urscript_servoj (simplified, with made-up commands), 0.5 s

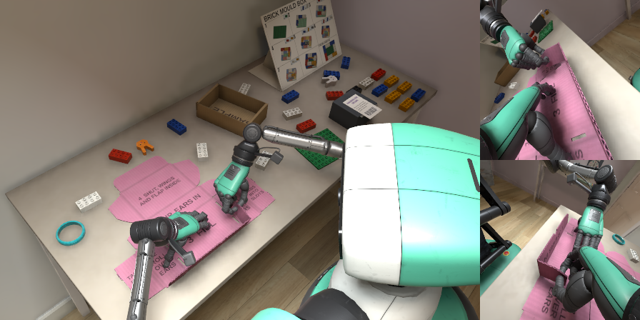R joints 56 40 -54 86 97 -82 -52, 457 -115 38, -24 0 -97, 0 100 0, 0, tips 19 40 105, 19 54 107, 7 45 63, -10 42 57, -22 41 52. L joints 45 33 -49 96 70 -67 -43, 479 45 3, 8 0 -100, -13 99 -1, 96, tips 15 29 113, 21 -122 114, 4 -124 113, -13 -122 111, -28 -117 92. Torso joints 243. Base. Camera 8 378 945, 46 -51 -73, -70 -71 5
right: servoj([0.9800, 0.6987, -0.9503, 1.5053, 1.6944, -1.4238, -0.9052])
right: rq_move(255)
right: set_thumb([0.019, 0.040, 0.105])
right: set_index([0.019, 0.054, 0.107])
right: set_middle([0.007, 0.045, 0.063])
right: set_ring([-0.010, 0.042, 0.057])
right: set_little([-0.022, 0.041, 0.052])
left: servoj([0.7789, 0.5801, -0.8590, 1.6840, 1.2204, -1.1633, -0.7449])
left: rq_move(0)
left: set_thumb([0.015, 0.029, 0.113])
left: set_index([0.021, -0.122, 0.114])
left: set_middle([0.004, -0.124, 0.113])
left: set_ring([-0.013, -0.122, 0.111])
left: set_little([-0.028, -0.117, 0.092])
set_torso([0.243])
set_base([0.000, 0.000, 0.0000])

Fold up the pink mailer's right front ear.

right: servoj([0.9807, 0.7456, -0.9622, 1.5777, 1.7165, -1.4107, -0.8709])
right: rq_move(254)
right: set_thumb([0.019, 0.044, 0.104])
right: set_index([0.020, 0.051, 0.106])
right: set_middle([0.006, 0.045, 0.064])
right: set_ring([-0.010, 0.042, 0.056])
right: set_little([-0.022, 0.042, 0.051])
left: servoj([0.7787, 0.5668, -0.8785, 1.6495, 1.2030, -1.1657, -0.7517])
left: set_thumb([0.016, 0.021, 0.117])
left: set_index([0.021, -0.116, 0.117])
left: set_middle([0.004, -0.121, 0.116])
left: set_ring([-0.012, -0.122, 0.111])
left: set_little([-0.028, -0.118, 0.091])
set_torso([0.242])
set_base([0.000, 0.000, 0.0001])
